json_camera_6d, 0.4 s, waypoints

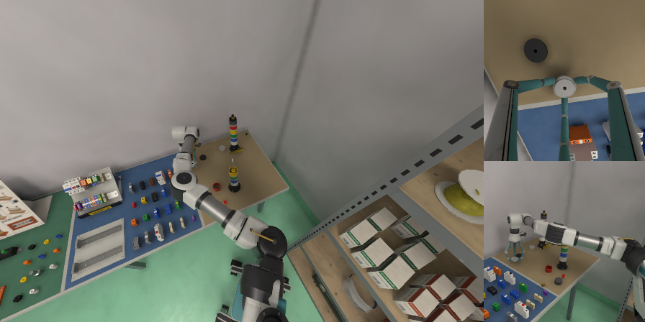R -342 19 1122, -1 60 80, -25 77 -58, 44, tips 0 -28 198, 25 15 199, -25 15 199. Base. Head -74 53. Camera 948, 0 -60 -80
{"arm": {"position": [-0.342, 0.019, 1.122], "rotation": [0.968, 0.205, -0.147, -0.252, 0.775, -0.579], "gripper": 0.044, "thumb": [0.000, -0.028, 0.198], "index": [0.025, 0.015, 0.199], "middle": [-0.025, 0.015, 0.199]}, "base": [0.000, 0.000, 0.000], "head": [-1.288, 0.923]}

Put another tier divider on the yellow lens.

{"arm": {"position": [-0.266, -0.009, 0.975], "rotation": [0.968, 0.205, -0.147, -0.252, 0.775, -0.579], "gripper": 0.030, "thumb": [0.000, -0.019, 0.196], "index": [0.013, 0.007, 0.195], "middle": [-0.013, 0.007, 0.195]}, "base": [0.000, 0.000, 0.000], "head": [-1.287, 0.923]}
